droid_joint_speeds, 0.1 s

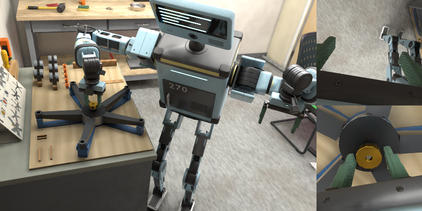R joints 70 93 -44 135 -88 89 -149, 322 -397 107, 0 1 -100, -20 98 1, 49. L joints 157 87 -95 129 -63 116 -132, 297 398 275, 0 0 -100, 0 -100 0, 110. Torso joints 423. Base. Camera 1276 240 930, -77 -25 -58, -37 92 9

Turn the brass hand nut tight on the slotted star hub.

[-0.02, -0.03, 0.03, -0.02, 0.01, 0.03, -0.70, 0.72, 0.00, 0.00, 0.00, 0.00, 0.00, 0.00, 0.00, 0.00, 0.000, 0.000, 0.000, 0.00]
